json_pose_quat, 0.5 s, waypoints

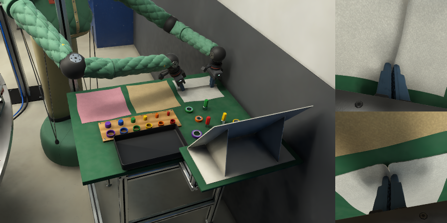R 678 436 797, 14 40 -90, -94 33 0, 2. L 740 611 794, 0 0 -100, -94 33 0, 3. Base. Camera 1679 -519 1771, -58 50 -64, 60 80 7
{"right": {"position": [0.678, 0.436, 0.797], "rotation": [0.178, -0.565, 0.796, 0.128], "gripper": 0.002}, "left": {"position": [0.740, 0.611, 0.794], "rotation": [0.002, -0.577, 0.817, 0.000], "gripper": 0.003}, "base": [0.000, 0.000, 0.000]}

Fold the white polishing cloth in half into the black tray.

{"right": {"position": [0.678, 0.435, 0.832], "rotation": [0.177, -0.564, 0.796, 0.127], "gripper": 0.005}, "left": {"position": [0.740, 0.611, 0.829], "rotation": [0.001, -0.577, 0.817, 0.000], "gripper": 0.006}}
